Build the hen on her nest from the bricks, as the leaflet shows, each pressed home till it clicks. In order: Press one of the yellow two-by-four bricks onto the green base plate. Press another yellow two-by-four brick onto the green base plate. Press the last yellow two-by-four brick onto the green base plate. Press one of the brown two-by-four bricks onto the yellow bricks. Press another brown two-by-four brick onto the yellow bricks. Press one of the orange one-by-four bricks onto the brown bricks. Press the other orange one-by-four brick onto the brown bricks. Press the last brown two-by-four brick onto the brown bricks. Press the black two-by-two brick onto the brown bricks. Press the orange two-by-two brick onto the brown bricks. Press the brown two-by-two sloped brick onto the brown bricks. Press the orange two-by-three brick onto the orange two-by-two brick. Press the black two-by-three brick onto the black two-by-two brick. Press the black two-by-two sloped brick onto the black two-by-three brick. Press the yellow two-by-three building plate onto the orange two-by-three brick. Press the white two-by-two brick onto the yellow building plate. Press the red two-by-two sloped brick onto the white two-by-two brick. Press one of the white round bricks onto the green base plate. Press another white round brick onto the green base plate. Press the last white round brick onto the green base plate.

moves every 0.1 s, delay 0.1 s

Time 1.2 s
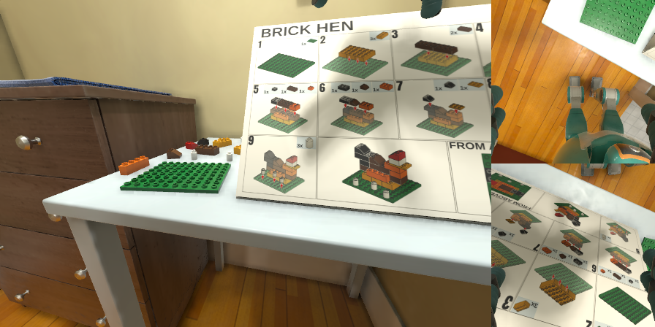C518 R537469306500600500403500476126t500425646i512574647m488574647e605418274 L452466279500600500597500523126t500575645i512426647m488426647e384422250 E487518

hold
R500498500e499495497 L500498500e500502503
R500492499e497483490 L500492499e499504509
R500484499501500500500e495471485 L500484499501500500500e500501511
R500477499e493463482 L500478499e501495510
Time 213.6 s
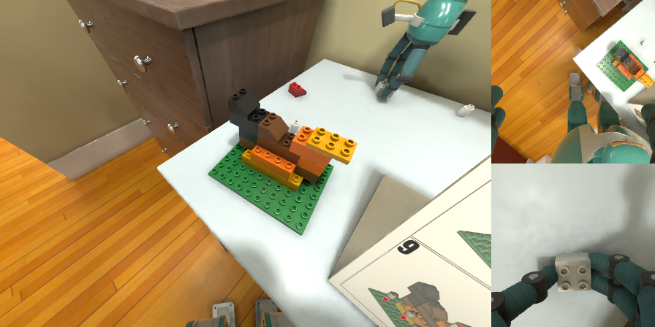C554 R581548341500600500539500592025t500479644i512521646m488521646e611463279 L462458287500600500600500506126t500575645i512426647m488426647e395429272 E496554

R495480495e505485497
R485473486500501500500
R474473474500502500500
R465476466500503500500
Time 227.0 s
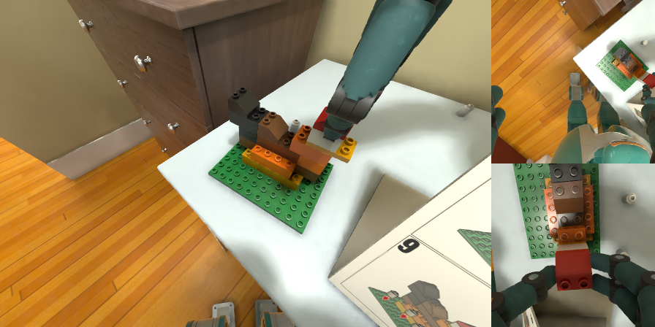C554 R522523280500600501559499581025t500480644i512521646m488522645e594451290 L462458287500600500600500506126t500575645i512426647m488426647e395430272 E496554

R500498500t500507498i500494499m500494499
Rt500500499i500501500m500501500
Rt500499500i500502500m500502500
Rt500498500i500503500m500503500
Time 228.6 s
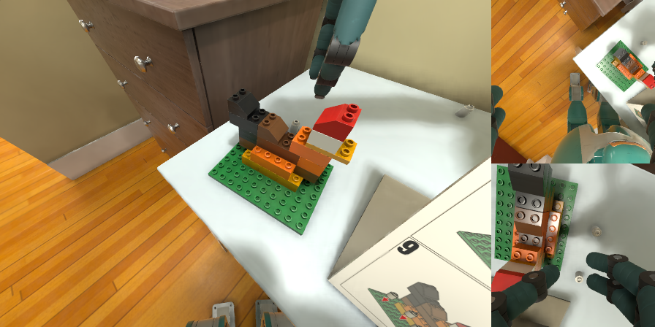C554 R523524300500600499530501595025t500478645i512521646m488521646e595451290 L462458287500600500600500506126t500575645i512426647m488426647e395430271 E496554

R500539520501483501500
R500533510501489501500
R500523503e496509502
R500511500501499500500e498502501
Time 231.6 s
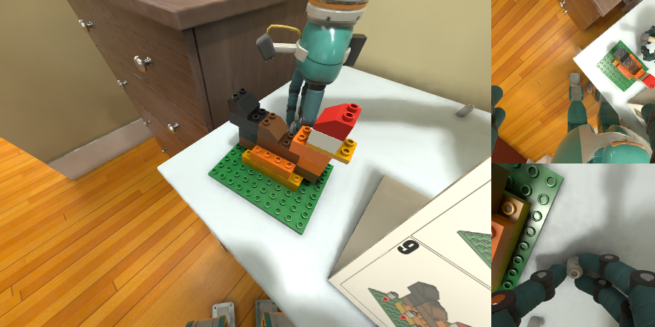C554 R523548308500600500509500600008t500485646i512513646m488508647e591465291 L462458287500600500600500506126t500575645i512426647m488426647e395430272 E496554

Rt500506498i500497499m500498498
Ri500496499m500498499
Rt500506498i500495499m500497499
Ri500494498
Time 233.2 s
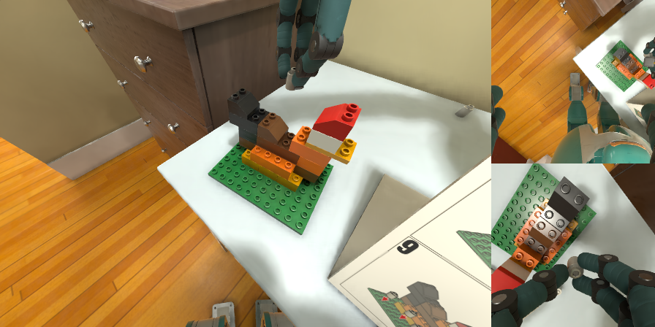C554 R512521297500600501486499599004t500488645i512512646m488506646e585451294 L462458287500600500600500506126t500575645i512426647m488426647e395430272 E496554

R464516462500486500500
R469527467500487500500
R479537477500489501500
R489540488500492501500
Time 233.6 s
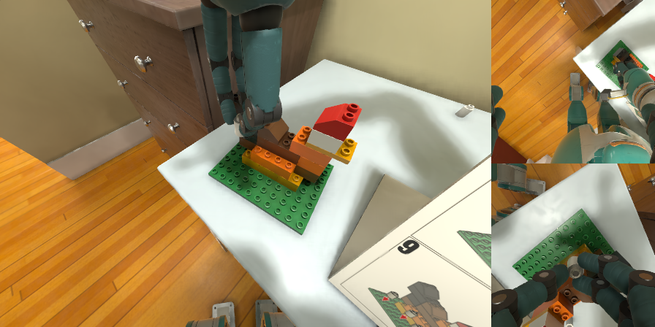C554 R497527281500600502465498594004t500488645i512512646m488506646e567455298 L462458287500600500600500506126t500575645i512426647m488426647e395430272 E496554

R497533496500496501500
R499523499500498500500m500498499
R500512500
hold
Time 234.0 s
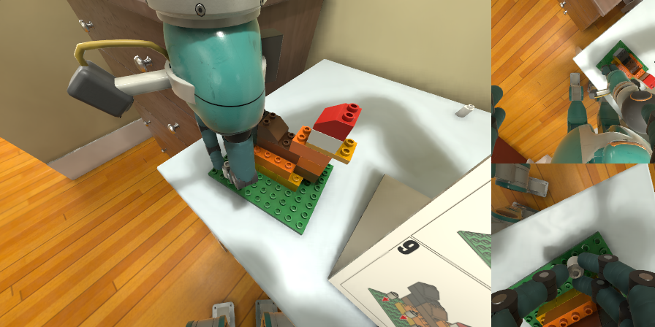C554 R494541278500600502458498591004t500488645i512512646m488506646e563464298 L462458287500600500600500506126t500575645i512426647m488426647e395429272 E496554

hold
hold
R500503500501500501500
R500506500502500501500
R500506500
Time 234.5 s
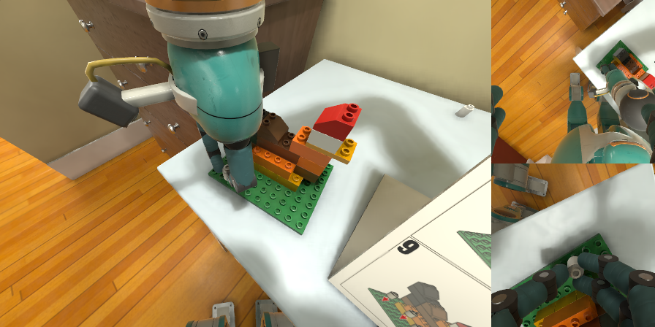C554 R494543278499600503458497590004t500488645i512512646m488507646e563465298 L462458287500600500600500506126t500575645i512426647m488426647e395429272 E496554

R500505500501500500500
R500505500
R500504500
hold
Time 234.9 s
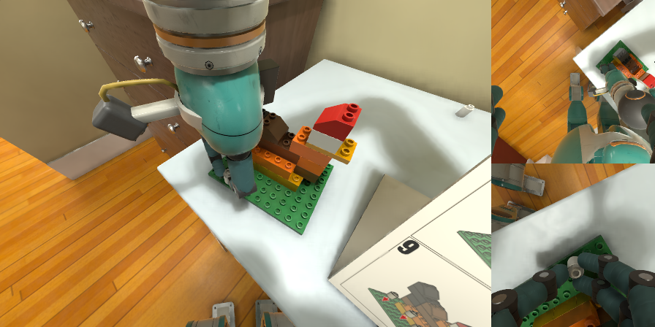C554 R494545278499600504458496590004t500488645i512512646m488507646e562467298 L462458287500600500600500506126t500575645i512426647m488426647e395430272 E496554

hold
hold
R501504499t500509496i500490495m500495498
R501508499t500510496i500489495
R501508499
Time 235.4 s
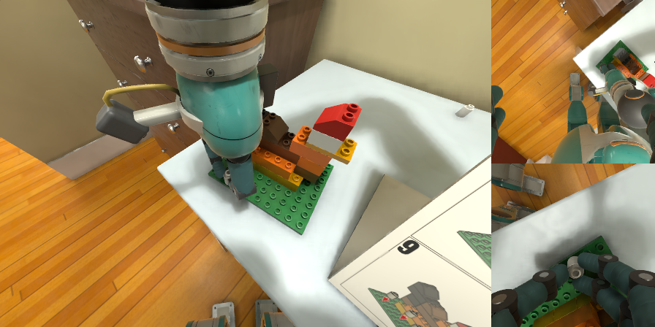C554 R494546278499600504458496590004t500488645i512512646m488506646e562467298 L462458287500600500600500506126t500575645i512426647m488426647e395429272 E496554

R501507499t500512495i500488495m500494498
R501508499500500500500t500513494i500486494m500493497
R501508499t500514494i500484494m500492497
hold
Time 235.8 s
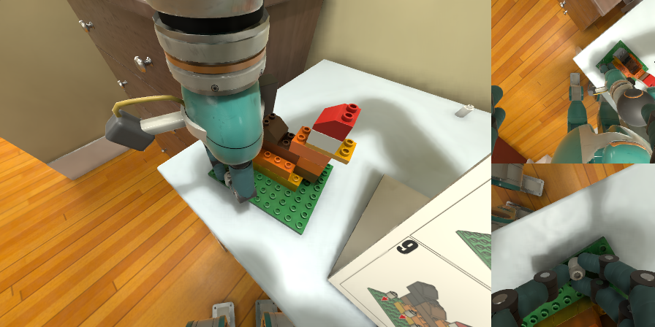C554 R494548278498600505458495590002t500490644i512512645m488505645e562469298 L462458287500600500600500506126t500575645i512426647m488426647e395430272 E496554

R501507499t500514493i500487496m500491495
Rt500514494
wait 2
R500503500t500506498i500493498m500497499
R500501501t500499500i500499500m500500501
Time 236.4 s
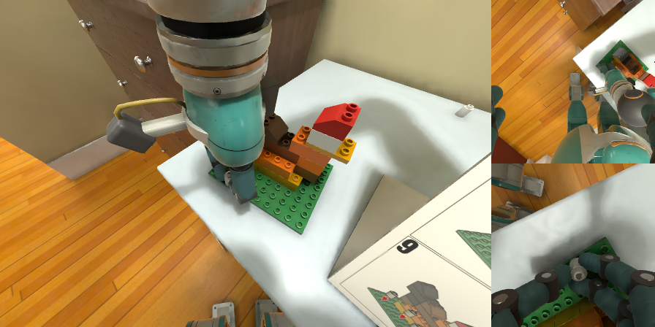C554 R494548278498600505458495590000t500491643i512513646m488503644e563469298 L462458287500600500600500506126t500575645i512426647m488426647e395430272 E496554

R500500501t500498500i500501500m500502500
R500499500t500497500i500502500m500503500
Rt500497500i500503500m500505500
Rt500493501i500506500m500514501
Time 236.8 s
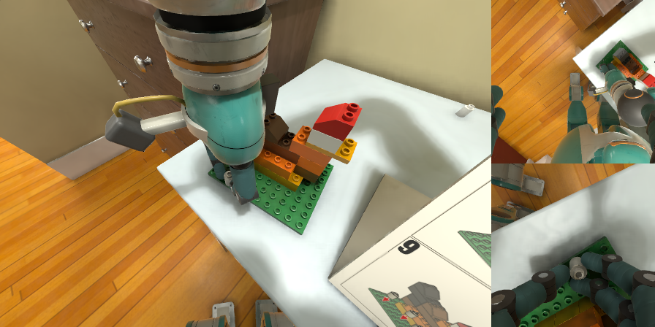C554 R494548278499600505458495590005t500488644i512516646m488505645e563468298 L462458287500600500600500506126t500575645i512426647m488426647e395429272 E496554

Rt500493501i500507500m500517501
Rt500494501i500506499m500518501
Rt500496501i500504500m500514502
Ri500500501m500504501
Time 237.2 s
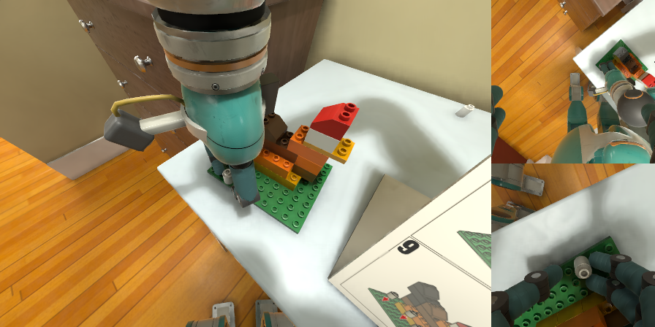C554 R494547278499600505458495590025t500481645i512524646m488522646e562468298 L462458287500600500600500506126t500575645i512426647m488426647e395429272 E496554

R500498500t500497501i500498501m500499501
R500488500i500497500m500496500
R500475500500499500500
R500459500500497500500
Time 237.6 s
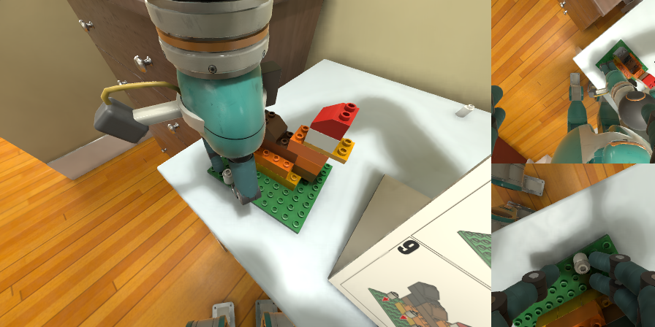C554 R494544278499600505458495590027t500478646i512522647m488523647e563467298 L462458287500600500600500506126t500575645i512426647m488426647e395429272 E496554

R501446501500495500500
R506440502499493500500
R513441504498491499500
R530456510498489499500
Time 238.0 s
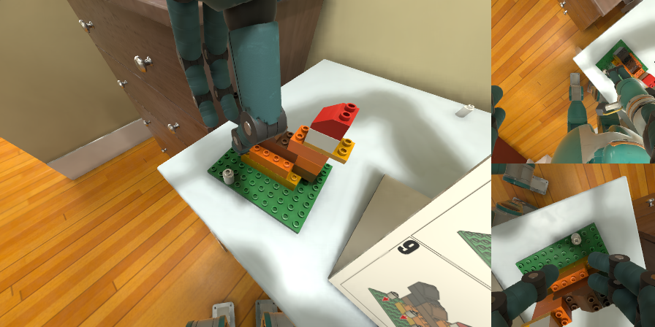C554 R496521278498600504450495586027t500478646i512522647m488522647e566453298 L462458287500600500600500506126t500575645i512426647m488426647e395429272 E496554

R547473516499488499500e555479486
R559488519499488499500e565488479
R562497520499488499500e566495473
R562505519498488499500e562500468
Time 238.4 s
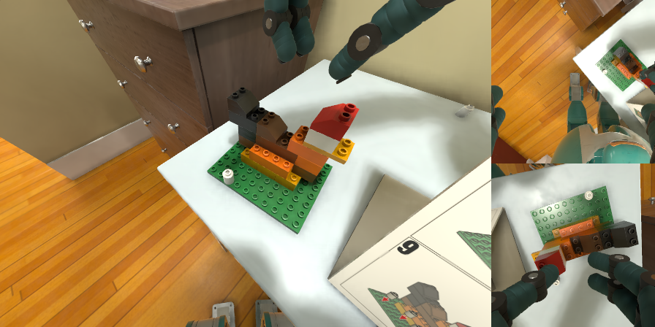C554 R516510285498600503436497576027t500478646i512522647m488522647e587443292 L462458287500600500600500506126t500575645i512426647m488426647e395430271 E496554

R559511519499488499500
R548527515499488499500
R534544511499489499500
R518553506500491499500
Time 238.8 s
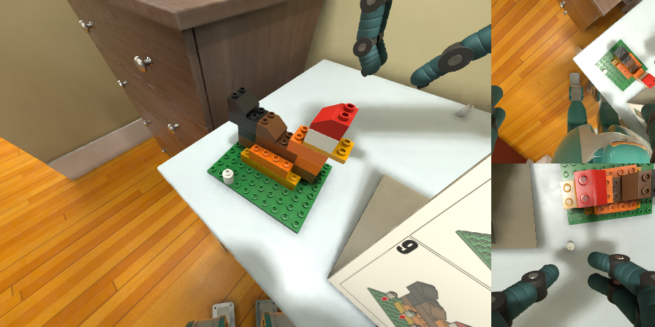C554 R539519292499600500423499564027t500478646i512522647m488522647e610445279 L462458287500600500600500506126t500575645i512426647m488426647e395430272 E496554

R506554502500493499500
R500543500500496499500e494522506
R499528500e495514505
R499513500501499500500e498506502
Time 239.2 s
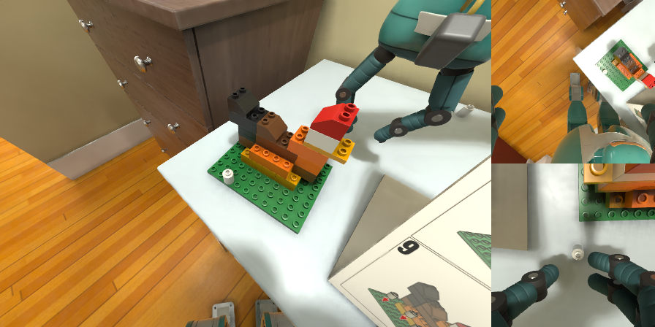C554 R542539293500600500418500557027t500478646i512522647m488522647e611457279 L462458287500600500600500506126t500575645i512426647m488426647e395430271 E496554

R500505499
hold
hold
R499508501
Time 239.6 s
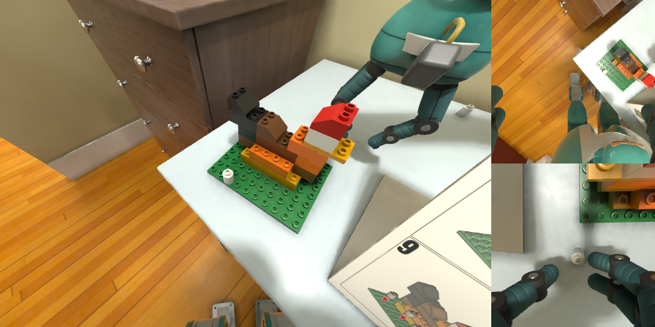C554 R542541293500600500418500557027t500478646i512522647m488522647e611458279 L462458287500600500600500506126t500575645i512426647m488426647e395429272 E496554

R498516502
R498518501
R499515500
R500509500
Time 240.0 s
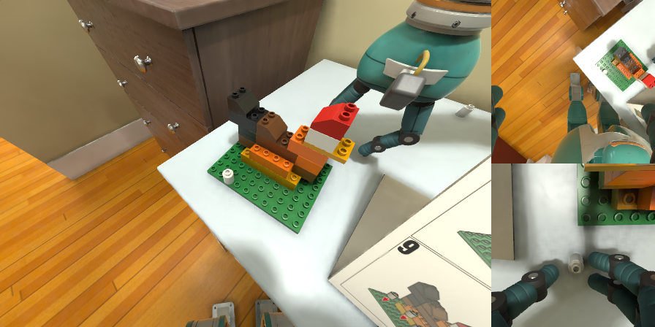C554 R541547294500600500418500557027t500478646i512522647m488522647e610462280 L462458287500600500600500506126t500575645i512426647m488426647e395430272 E496554

hold
hold
Rt500505500i500496500m500496500
Rt500506500i500495500m500495500
Rt500506500i500495500m500495500
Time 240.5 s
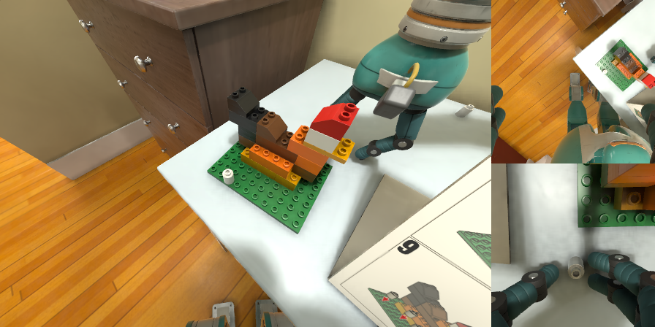C554 R541548294500600500418500557025t500479646i512521647m488521647e609463280 L462458287500600500600500506126t500575645i512426647m488426647e395429272 E496554

Rt500506500i500495500m500495500
Rt500506500i500495500m500495500
Rt500506500i500495500m500495500
Rt500506500i500495500m500495500
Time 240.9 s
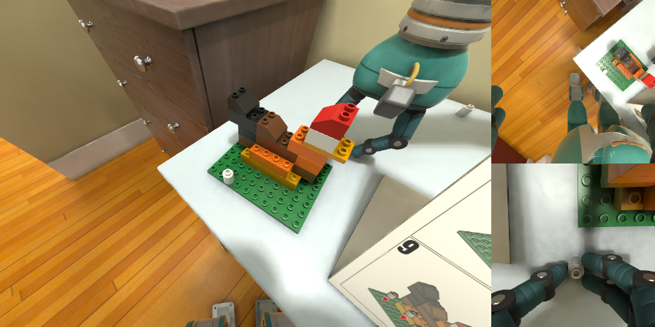C554 R541548294500600500418500557011t500486646i512515647m488515647e609463280 L462458287500600500600500506126t500575645i512426647m488426647e395430272 E496554

Rt500501500i500499500m500495500
Rt500502499i500498499m500499500
Rt500506497i500495498m500497498
Rt500511495i500492497m500495497
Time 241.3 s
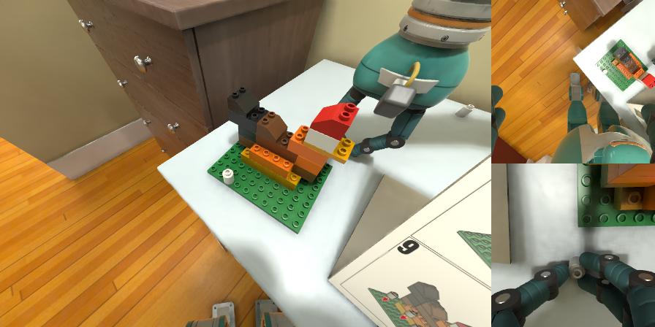C554 R542548294500600500418500557007t500488646i512514647m488511647e609463280 L462458287500600500600500506126t500575645i512426647m488426647e395430272 E496554

Rt500510496
hold
Rt500508497i500492497
hold
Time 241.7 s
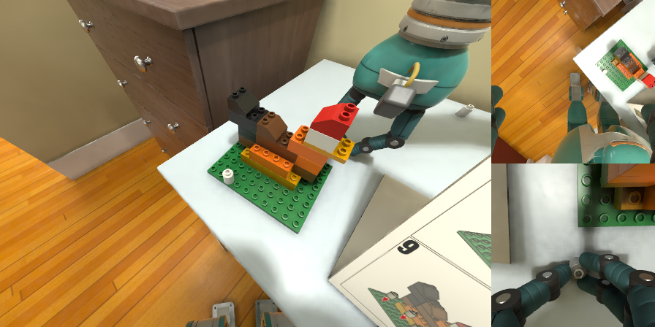C554 R542548294500600500418500557005t500490645i512514647m488511646e609463280 L462458287500600500600500506126t500575645i512426647m488426647e395430272 E496554

hold
R500488500
R500473500i500491496m500495498
R500456501t500509496
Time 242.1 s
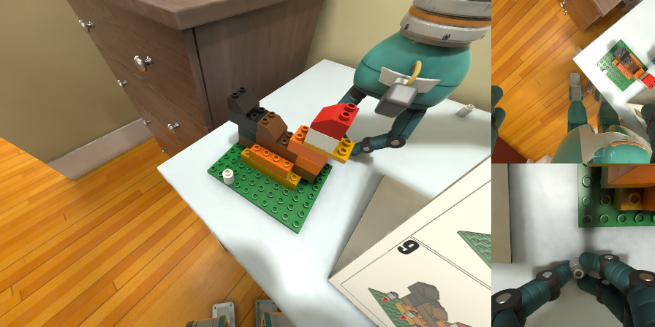C554 R541545294500600500418500557005t500490646i512514647m488511646e610460280 L462458287500600500600500506126t500575645i512426647m488426647e395429272 E496554

R500445500i500491497
R500437501m500494498
R500434501t500511495i500490496e504462492
R500432501i500489496m500493498e503462491
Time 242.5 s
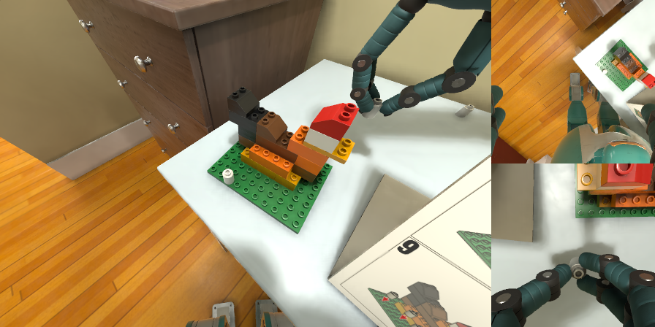C554 R541524294500600501418499557004t500490645i512514647m488511646e612450278 L462458287500600500600500506126t500575645i512426647m488426647e395430272 E496554

R500432500e500466491
R500433500e499469491
R499433500e497471492
R494435498e492474497
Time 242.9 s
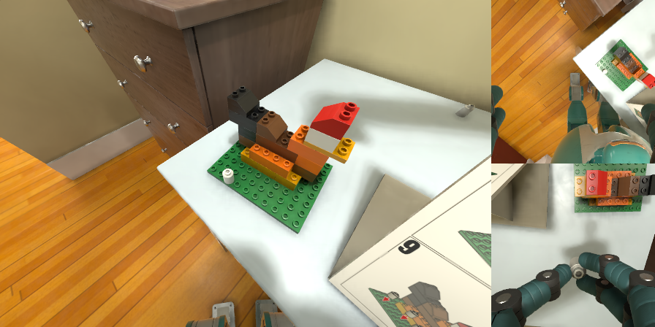C554 R541494294500600501418499557004t500491645i512513647m488510646e613434274 L462458287500600500600500506126t500575645i512426647m488426647e395429272 E496554

R486440494e485474502
R470459484
R453478475
R444496471500501500500e452484526
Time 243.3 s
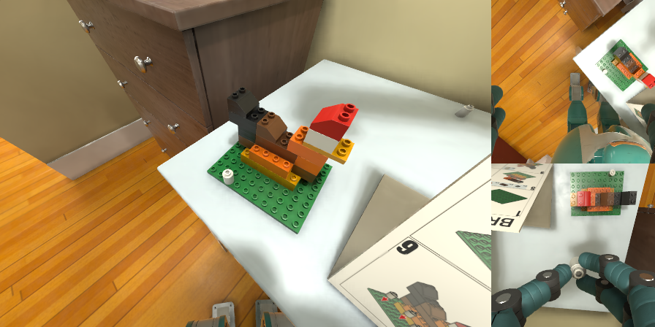C554 R535470290499600501418499557004t500491645i512513647m488510646e607424274 L462458287500600500600500506126t500575645i512426647m488426647e395430271 E496554

R443508470e449487524
R452526473e452497522
R463542479
R479559488
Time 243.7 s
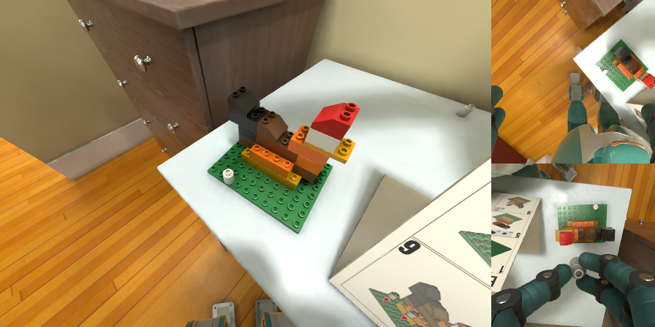C554 R512473278500600501418500557004t500491645i512513647m488510646e586418285 L462458287500600500600500506126t500575645i512426647m488426647e395429271 E496554

R493565496
R500569500e494536514
R501568500e493537512
R500566499e492540511
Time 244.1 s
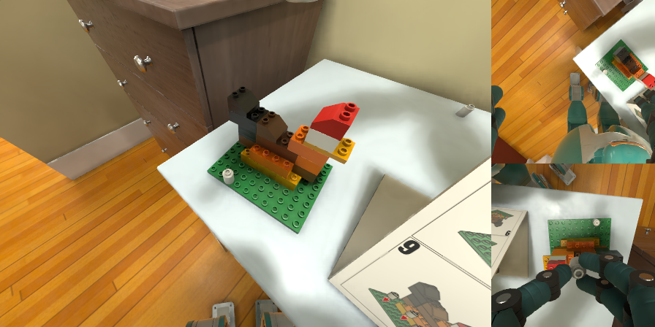C554 R506500275500600500418500557004t500491645i512513647m488510646e578431293 L462458287500600500600500506126t500575645i512426647m488426647e395429272 E496554

R500567499e492543510
R500563500
R500556500
R500542499501500501500
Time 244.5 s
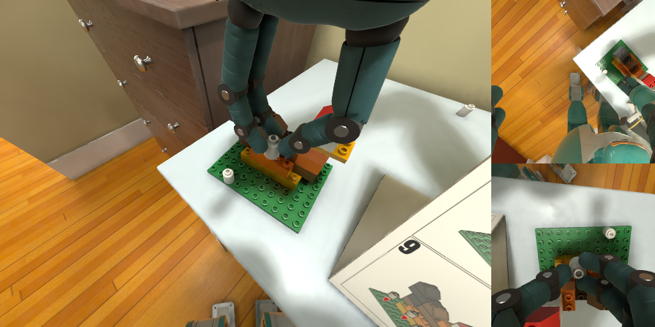C554 R506529275500600500418500557004t500491645i512513647m488510646e574449297 L462458287500600500600500506126t500575645i512426647m488426647e395429272 E496554

R501528499
R500514500
hold
hold
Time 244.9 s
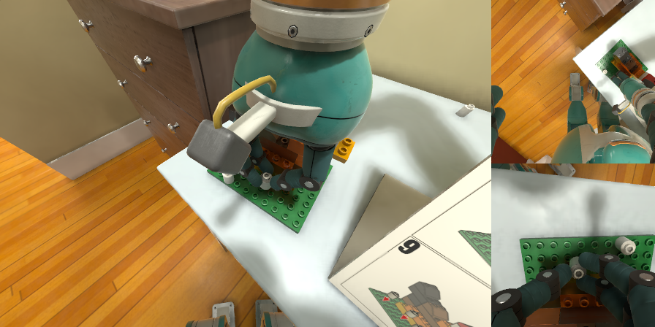C554 R506542275499600501418499557004t500491645i512513647m488510646e573459297 L462458287500600500600500506126t500575645i512426647m488426647e395429272 E496554

R501500500
hold
R499503501500500499500
R497505502
R498506502500500499500
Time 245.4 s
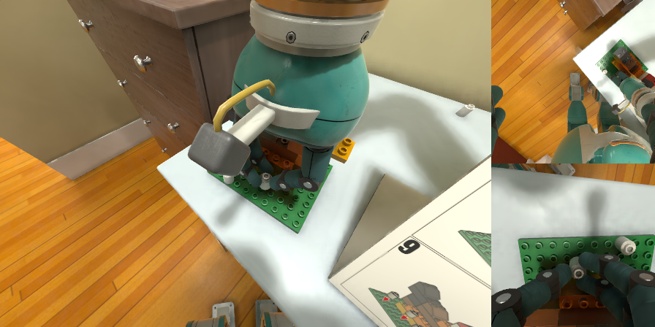C554 R506543275500600501418499557004t500491645i512513647m488510646e572459297 L462458287500600500600500506126t500575645i512426647m488426647e395429272 E496554

R499506501
R500506500
R500504500
hold
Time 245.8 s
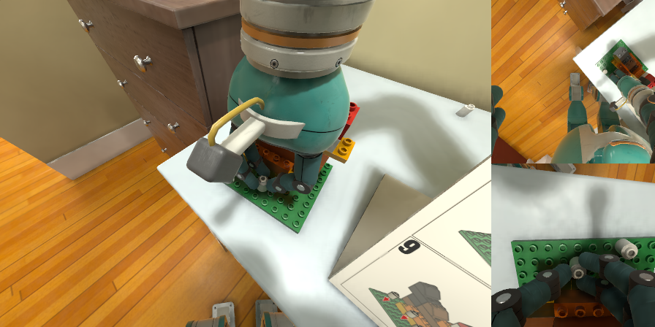C554 R506545275501600501418500557004t500491645i512513647m488510646e571461298 L462458287500600500600500506126t500575645i512426647m488426647e395429272 E496554

hold
R499501501
R499501501500500499500
R499502501
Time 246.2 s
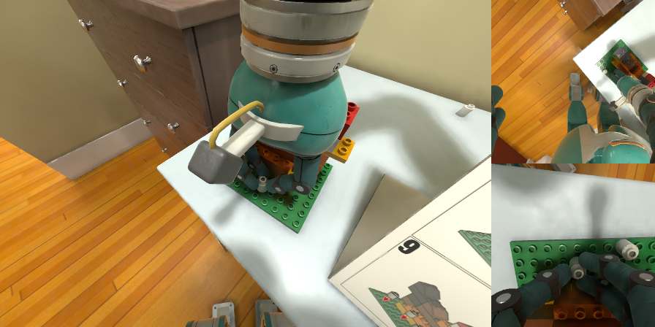C554 R506546276501600501418500557004t500491645i512513647m488510646e571461298 L462458287500600500600500506126t500575645i512426647m488426647e395429272 E496554

hold
R500502500
hold
Rt500510496m500494497
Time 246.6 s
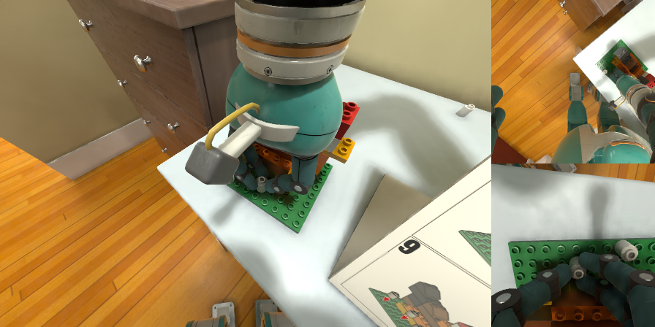C554 R505546276501600501418500557004t500491645i512513647m488510646e570461298 L462458287500600500600500506126t500575645i512426647m488426647e395429272 E496554

hold
Rt500512495i500487495m500492496
R501500500t500515493i500485494m500489496
R501501500t500516492i500484493m500489495
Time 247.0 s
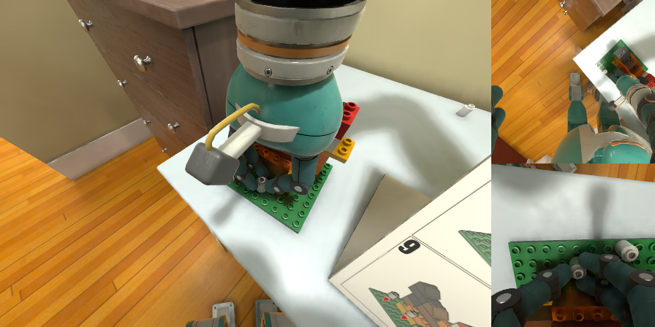C554 R506546276501600501418500557003t500491645i512513647m488510646e570461298 L462458287500600500600500506126t500575645i512426647m488426647e395429272 E496554

R501504499
R501507499
R502508499m500491496
R502508498
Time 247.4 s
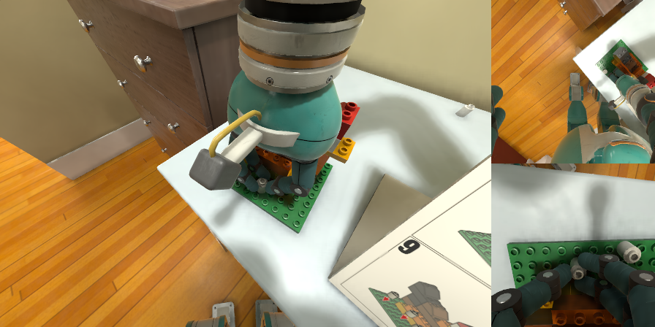C554 R506547276501600501418500557002t500491645i512513646m488508645e571462298 L462458287500600500600500506126t500575645i512426647m488426647e395429272 E496554

R501509498
R501509498t500516492i500486495m500490496
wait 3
R501504499t500508496i500493498m500495498
R500500500t500499500i500499500m500499500
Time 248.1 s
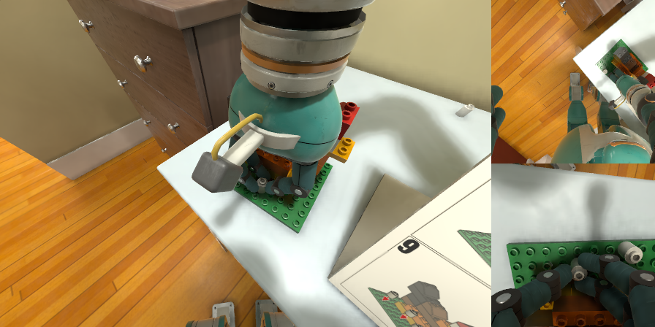C554 R506547276501600502418500557002t500492645i512513646m488508645e571462298 L462458287500600500600500506126t500575645i512426647m488426647e395430272 E496554

R500500500t500498500i500501500m500501500
R500499500t500498500i500502500m500502500
Rt500497500i500503500m500504500
Rt500490500i500508500m500509500
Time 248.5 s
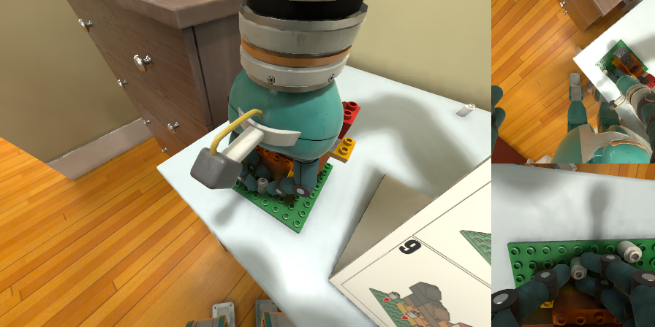C554 R506547275501600501418501557007t500489645i512516646m488510645e571462298 L462458287500600500600500506126t500575645i512426647m488426647e395429272 E496554

Ri500508500m500511501
Ri500507500m500511501
Ri500501500m500504501
Ri500497500
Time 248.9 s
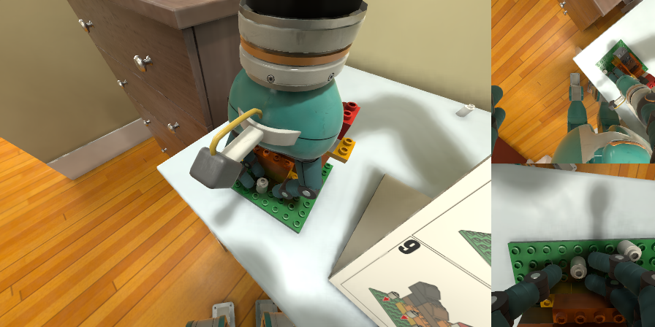C554 R506547276501600501418501557026t500480645i512523646m488521646e571462298 L462458287500600500600500506126t500575645i512426647m488426647e395429272 E496554

R500499500i500497500
R500491500m500499500
R500480500
R500470501
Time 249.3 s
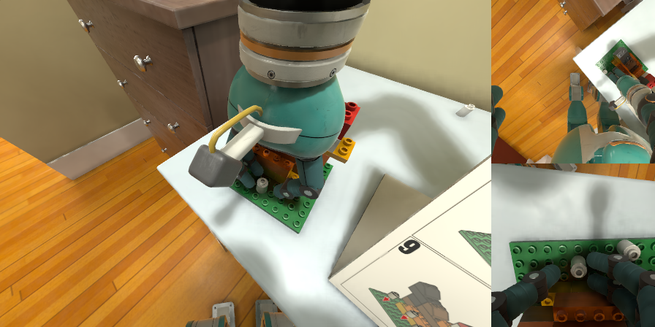C554 R506545275501600501418501557025t500479645i512521646m488521646e571461298 L462458287500600500600500506126t500575645i512426647m488426647e395429272 E496554

R500466500
R500470500
R500479500
R500490500
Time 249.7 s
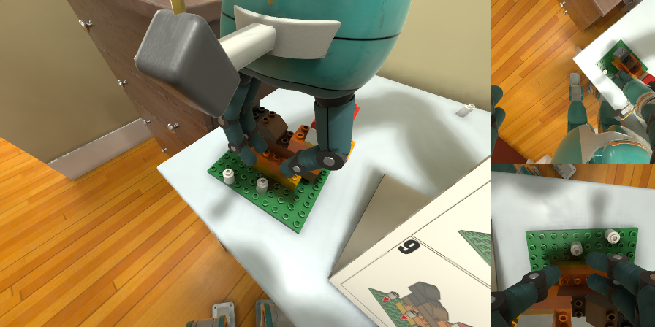C554 R506532276501600501418500557024t500479645i512521646m488521646e573452297 L462458287500600500600500506126t500575645i512426647m488426647e395429272 E496554

R500497500
hold
hold
B498498500
B491491502
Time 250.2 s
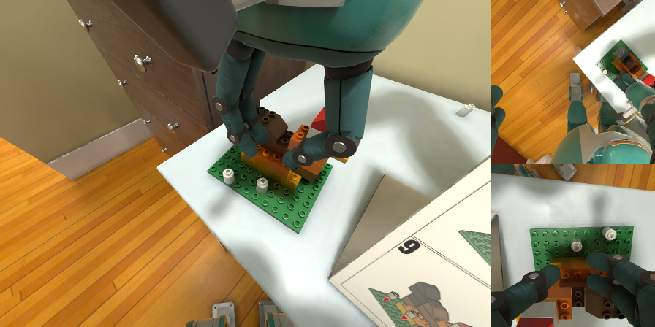C554 R506529276501600501418500557024t500479645i512521646m488521646e573450297 L462458287500600500600500506126t500575645i512426647m488426647e395429272 E496554

B484484503
B480481503
B483483502
B492491502
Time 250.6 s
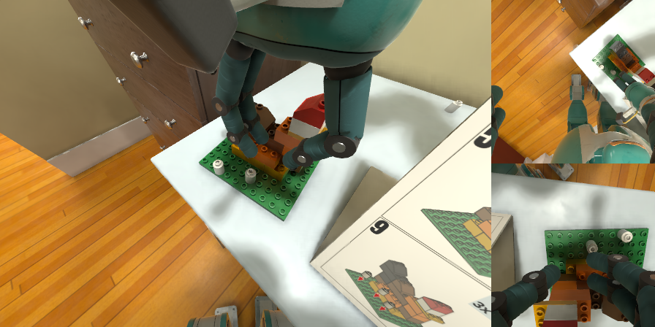C554 R506529276501600501418501557024t500479645i512521646m488521646e573450297 L462458287500600500600500506126t500575645i512426647m488426647e395429272 E496554

hold
hold
hold
hold
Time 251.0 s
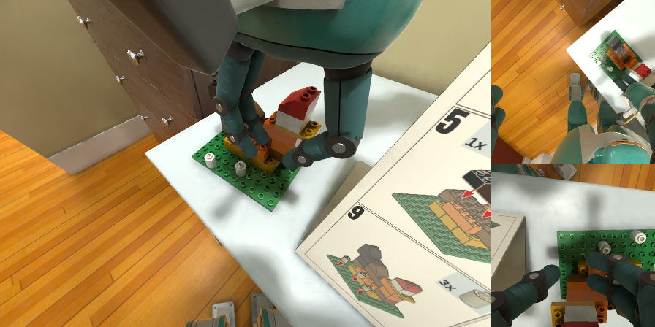C554 R506529275501600501418501557024t500479645i512521646m488521646e573450297 L462458287500600500600500506126t500575645i512426647m488426647e396429271 E496554

hold
hold
hold
R500488500500501500500t500498500i500501500m500501500
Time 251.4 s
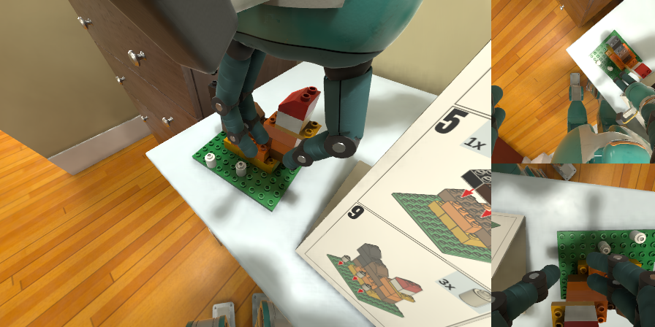C554 R506529276501600501418500557024t500479645i512521646m488521646e573450297 L462458287500600500600500506126t500575645i512426647m488426647e395429272 E496554

R501475501500503500500
R505464507500506500500
R511462515500508500500 L500500500
R521474529500510500500
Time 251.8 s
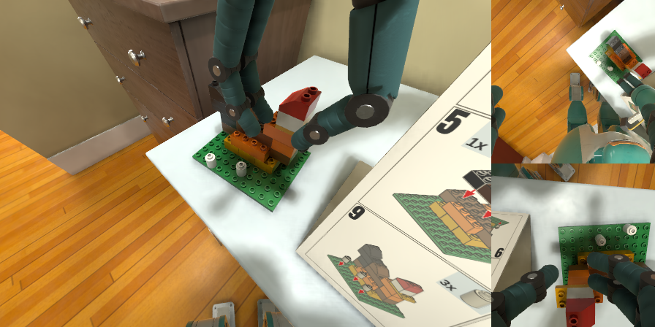C554 R507520277501600501421500561027t500477645i512521646m488521646e575444296 L462458287500600500600500506126t500575645i512426647m488426647e395429272 E496554

R529492541500512500500
R535506547499514500500
R536513548500515500500e532505487
R537515548500516500500e527505487
